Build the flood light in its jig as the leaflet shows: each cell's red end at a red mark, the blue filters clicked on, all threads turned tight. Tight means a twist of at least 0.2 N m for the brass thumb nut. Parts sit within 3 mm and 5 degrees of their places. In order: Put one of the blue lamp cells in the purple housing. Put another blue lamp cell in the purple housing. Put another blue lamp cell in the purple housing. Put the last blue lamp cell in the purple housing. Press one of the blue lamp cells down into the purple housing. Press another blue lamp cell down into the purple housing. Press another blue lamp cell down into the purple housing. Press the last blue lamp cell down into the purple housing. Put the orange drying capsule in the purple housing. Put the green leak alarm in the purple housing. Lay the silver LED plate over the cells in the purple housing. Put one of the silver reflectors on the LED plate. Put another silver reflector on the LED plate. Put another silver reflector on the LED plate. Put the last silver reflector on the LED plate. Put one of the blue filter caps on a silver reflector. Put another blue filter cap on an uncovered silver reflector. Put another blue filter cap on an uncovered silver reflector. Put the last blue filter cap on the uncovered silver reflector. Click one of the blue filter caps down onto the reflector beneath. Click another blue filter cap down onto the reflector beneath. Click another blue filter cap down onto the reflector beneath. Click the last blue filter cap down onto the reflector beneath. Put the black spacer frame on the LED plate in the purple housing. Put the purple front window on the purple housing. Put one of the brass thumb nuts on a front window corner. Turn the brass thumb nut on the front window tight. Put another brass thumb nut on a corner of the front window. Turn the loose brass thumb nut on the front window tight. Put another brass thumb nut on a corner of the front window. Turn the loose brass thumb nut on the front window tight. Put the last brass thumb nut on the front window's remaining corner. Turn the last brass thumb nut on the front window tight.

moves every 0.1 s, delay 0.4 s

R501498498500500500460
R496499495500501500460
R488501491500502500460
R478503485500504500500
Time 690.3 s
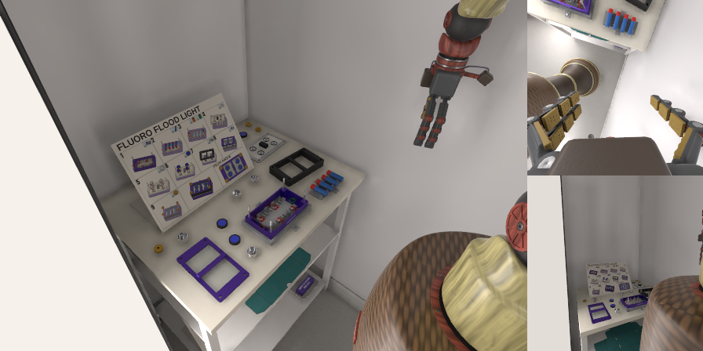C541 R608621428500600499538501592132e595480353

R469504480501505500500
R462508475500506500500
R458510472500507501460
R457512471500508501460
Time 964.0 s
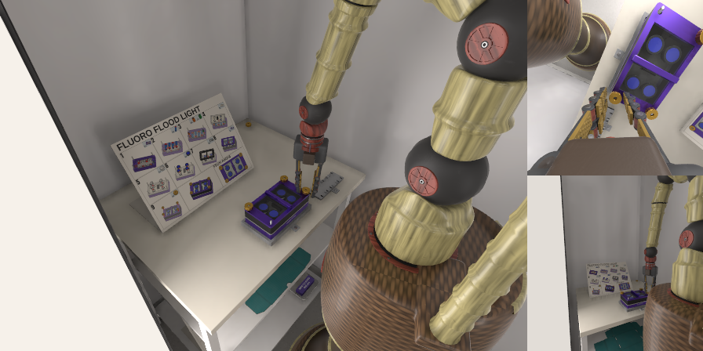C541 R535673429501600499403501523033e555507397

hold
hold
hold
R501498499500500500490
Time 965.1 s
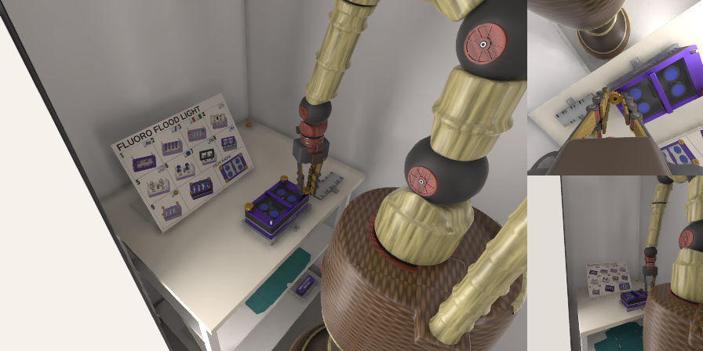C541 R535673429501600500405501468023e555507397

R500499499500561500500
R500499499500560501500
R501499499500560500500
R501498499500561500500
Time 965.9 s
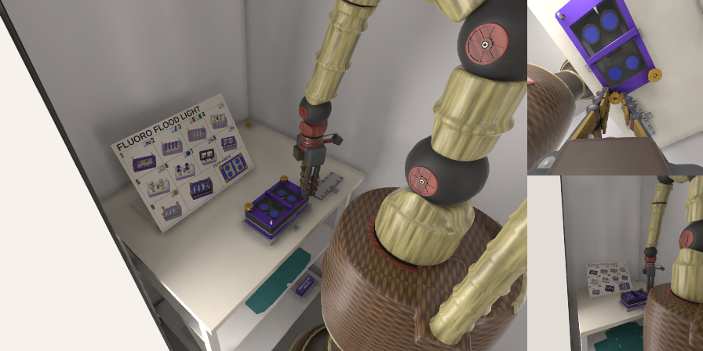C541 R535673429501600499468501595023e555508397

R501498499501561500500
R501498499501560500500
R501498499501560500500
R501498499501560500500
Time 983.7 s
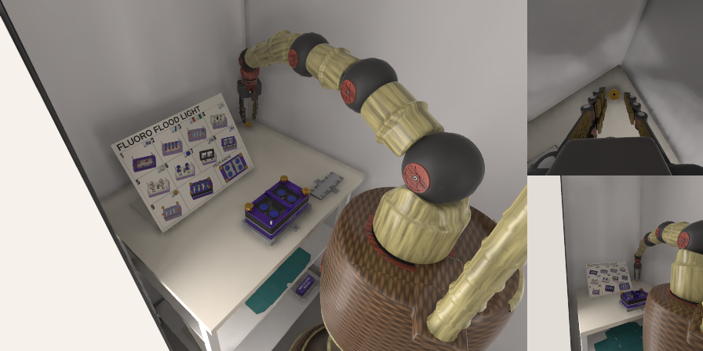C541 R484685557495598519595499532036e532579455

hold
hold
hold
hold
R501497496
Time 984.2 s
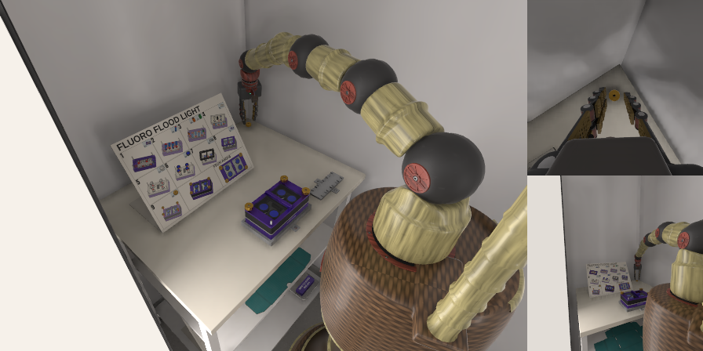C541 R484686557494598519595499532036e532580455

hold
hold
hold
hold
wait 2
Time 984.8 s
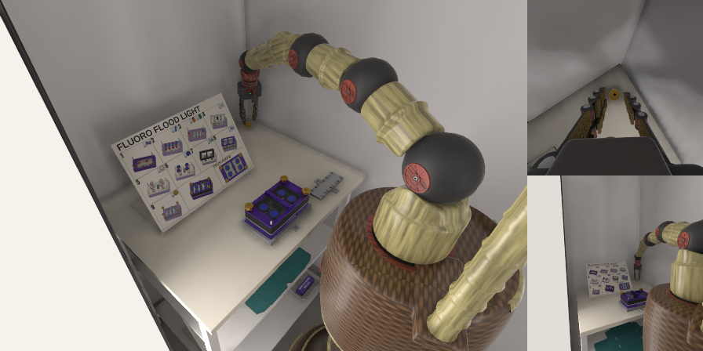C541 R484686557494598519595499532036e532579455

hold
R501500498
R501504499
R501509499
R501510498
R501507498
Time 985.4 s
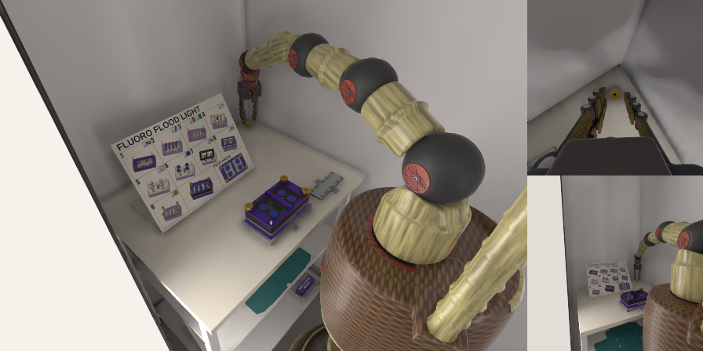C541 R484686557494598519595499532036e532579455

R501503497500500501481
R501500498
R501499498
hold
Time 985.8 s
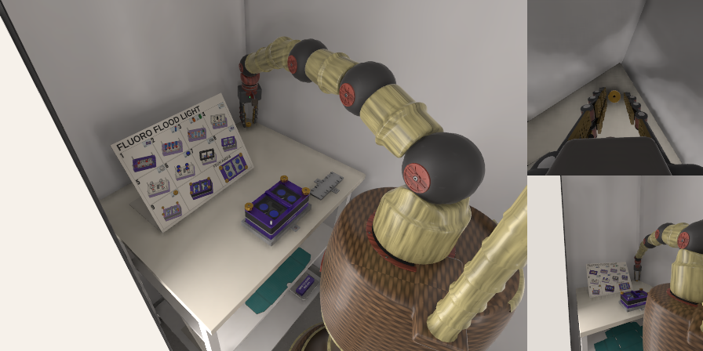C541 R484690557495598519595499532036e532583455

hold
hold
hold
R501488495500498500500
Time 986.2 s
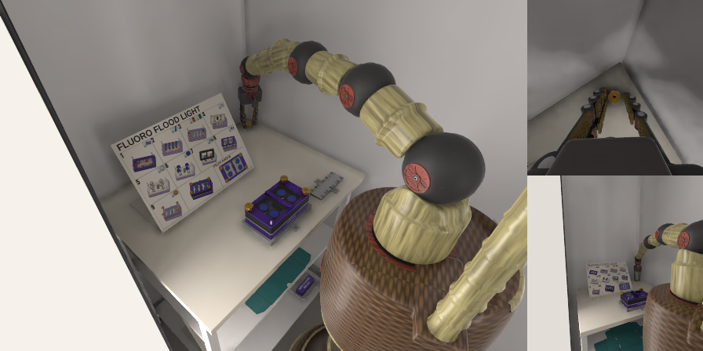C541 R484692557494598519595500532033e532585456

R502478491500495500500
R503472480501488500490
R505476465500481500500
R506476455500474500500
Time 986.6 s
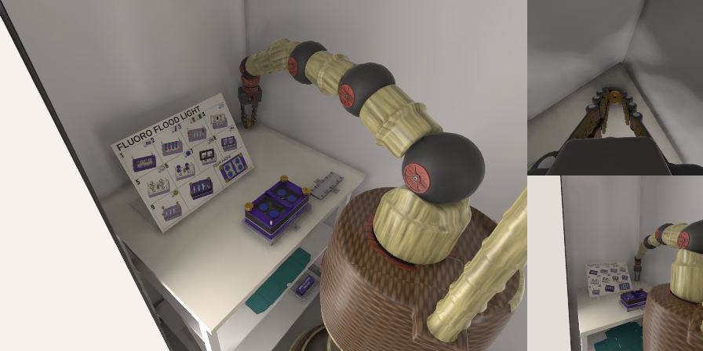C541 R484692557494598519595500532023e532585456

R507474449499469499500
R508474445499465499500
R508474443498464499500
R508474442498464500500
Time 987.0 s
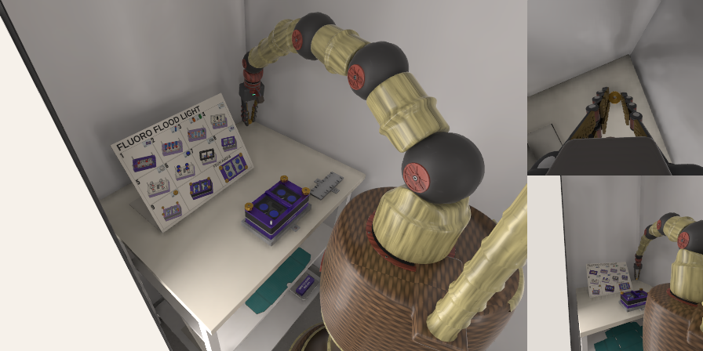C541 R485682547489598518586500551023e534567452

R507473442498464500500
R508474441499463499500
R508476441499462499500
R508482439498462500500
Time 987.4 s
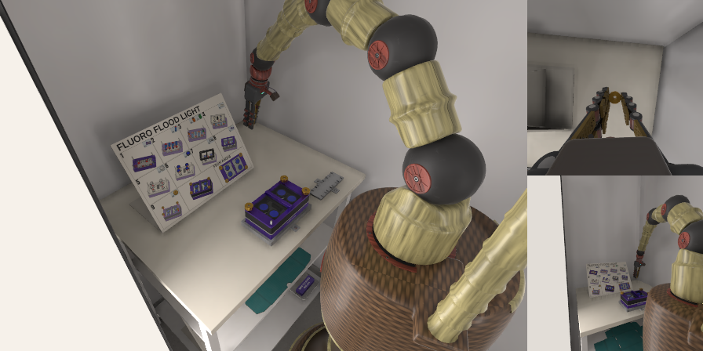C541 R489671524483598511550499586023e539544441

R508489438498461500500
R509494437499460499500
R509496436499460499500
R508496436499460499500
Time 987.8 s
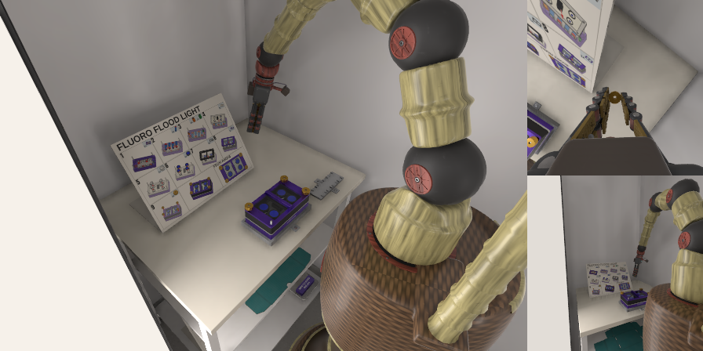C541 R492662499480598501498499600023e543527429

R508496436498460500500
R509496437498460500500
R509497437499460500500
R509497437499459499500e493487477
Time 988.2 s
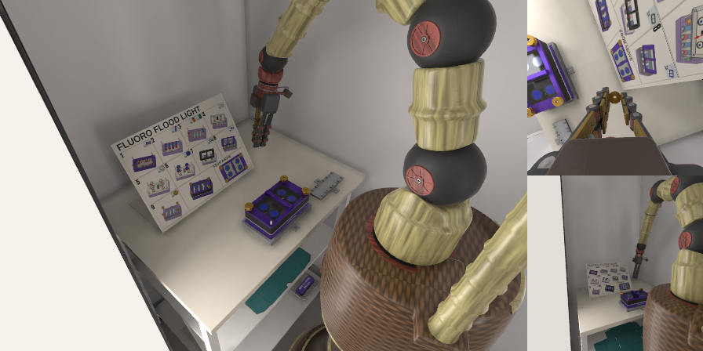C541 R496660473483598489444500583023e546518418

R509498436499460499500
R508498437499460500500
R509500436499460500500
R509498439499461500500
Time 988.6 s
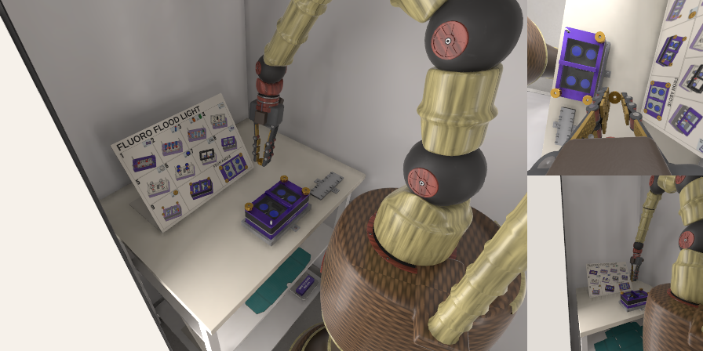C541 R500659446492598481407500538023e546512406

R509498442499463500500
R507499450499468500500
R506501458498474500500
R504505470498481500500
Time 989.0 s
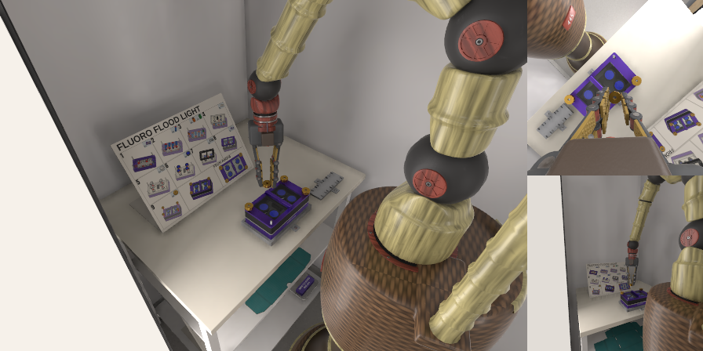C541 R504659420505598480402501480023e545506393

R503509483499489500500
R501511494499495500500
R501509499
R501505500
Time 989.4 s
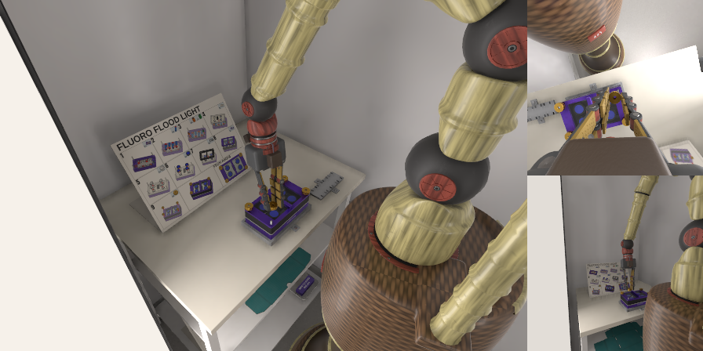C541 R508659399513598484420501440023e545503381

R501502500
R501500500
hold
hold
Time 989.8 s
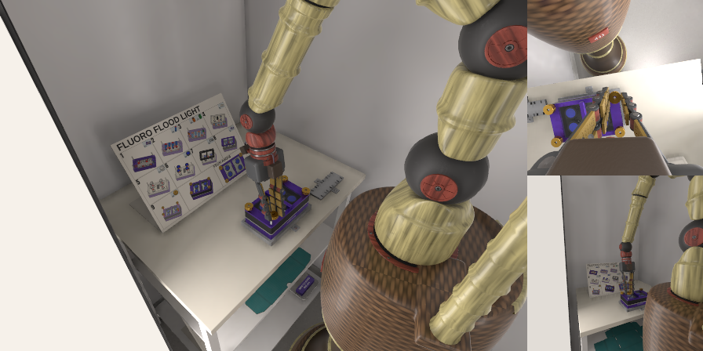C541 R508664396515598483425500434023e541505381

hold
hold
R501499501
R501500502
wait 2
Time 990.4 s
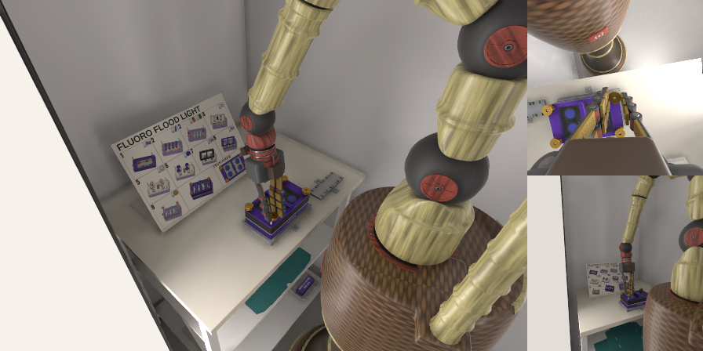C541 R508665396514598484425500434023e541506381

hold
R502498500
hold
hold
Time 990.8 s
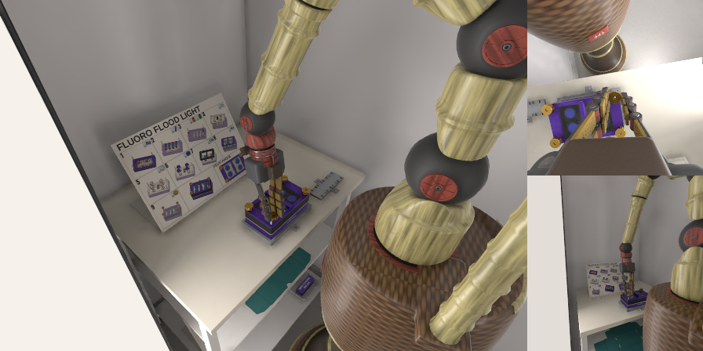C541 R508665397514598484425500434023e540506382

hold
R499502504
R497506507
R498507506
R499506502501500500500
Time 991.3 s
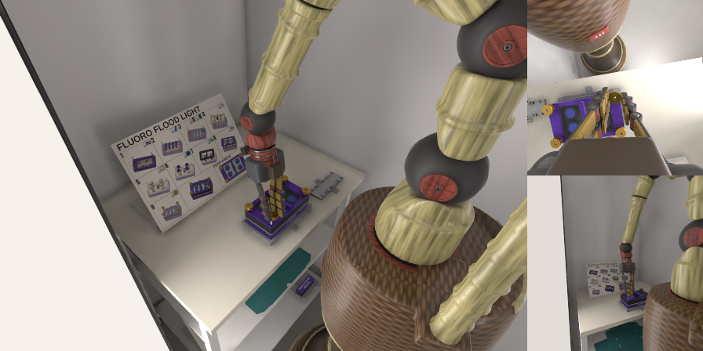C541 R508665397514598484425500434023e541506382

R501505500
R502504499
R502504499
R501504500
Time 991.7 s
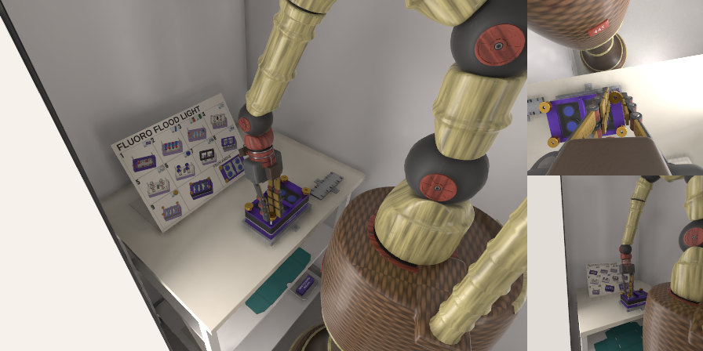C541 R506668399514598484425500434023e538508384

R501502500
hold
hold
hold
